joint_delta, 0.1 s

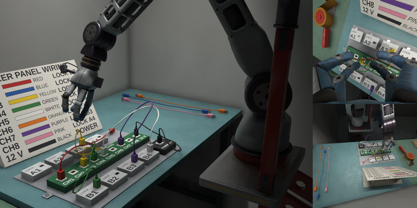R joints -18 24 112 33 34 60, 802 246 159, 14 37 -92, 39 -88 -29, 46, tips 18 -30 130, 18 32 130, -18 20 147, -18 -19 146. Torso joints 391. Base. Camera 50 986 533, 50 -81 -31, -85 -53 1

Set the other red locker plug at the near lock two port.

R519462601643330495500t500501500i500500500m500500500r500499500 B500500500
